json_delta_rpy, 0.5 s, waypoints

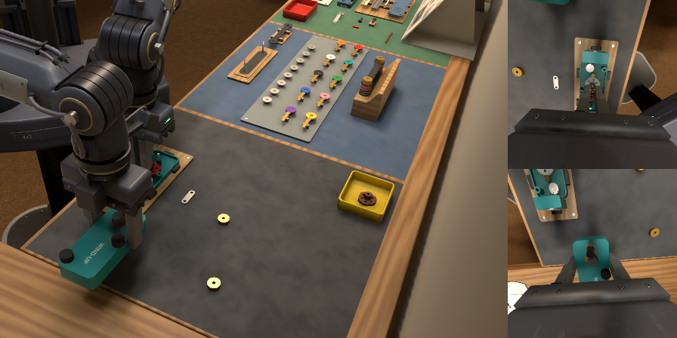R 582 22 73, 0 0 -100, 74 67 0, 57. L 425 98 54, 0 0 -100, -74 -67 0, 9. Base. Camera 1118 -32 643, -68 34 -65, 39 92 7

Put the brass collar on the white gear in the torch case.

{"right": {"position": {"x": 0.0, "y": 0.1, "z": 0.3}, "grip": 0.48}, "left": {"position": {"x": 0.2, "y": -0.4, "z": -4.4}, "grip": 0.06}, "base": {"forward": 0.0, "left": -0.1, "turn_left": 0.0}}
